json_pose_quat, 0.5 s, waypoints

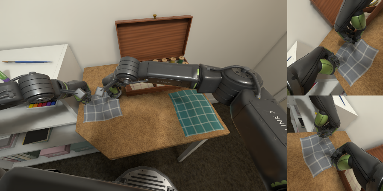R 422 199 72, 0 0 -100, 54 84 0, 0, tips 18 44 122, 23 54 125, 7 46 126, -13 47 122, -28 49 109. L 377 312 70, 0 0 -100, -100 0 0, 0, tips 22 -45 121, 24 -56 126, 5 -38 120, -13 -47 122, -27 -49 109. Base. Head 9 52. Camera 96 14 514, 61 9 -79, 15 -99 0
{"right": {"position": [0.422, 0.199, 0.072], "rotation": [0.000, -0.279, -0.960, -0.002], "gripper": 0.000, "thumb": [0.018, 0.044, 0.122], "index": [0.023, 0.054, 0.125], "middle": [0.007, 0.046, 0.126], "ring": [-0.013, 0.047, 0.122], "little": [-0.028, 0.049, 0.109]}, "left": {"position": [0.377, 0.312, 0.070], "rotation": [0.002, -0.706, 0.708, 0.002], "gripper": 0.000, "thumb": [0.022, -0.045, 0.121], "index": [0.024, -0.056, 0.126], "middle": [0.005, -0.038, 0.120], "ring": [-0.013, -0.047, 0.122], "little": [-0.027, -0.049, 0.109]}, "base": [0.000, 0.000, 0.000], "head": [0.151, 0.901]}

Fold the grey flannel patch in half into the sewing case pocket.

{"right": {"position": [0.425, 0.188, 0.126], "rotation": [0.002, -0.285, -0.959, -0.001], "thumb": [0.019, 0.066, 0.111], "index": [0.020, 0.038, 0.118], "middle": [0.005, 0.038, 0.121], "ring": [-0.013, 0.048, 0.122], "little": [-0.027, 0.050, 0.109]}, "left": {"position": [0.383, 0.302, 0.125], "rotation": [0.001, -0.700, 0.714, 0.001], "thumb": [0.019, -0.066, 0.110], "index": [0.020, -0.038, 0.118]}}
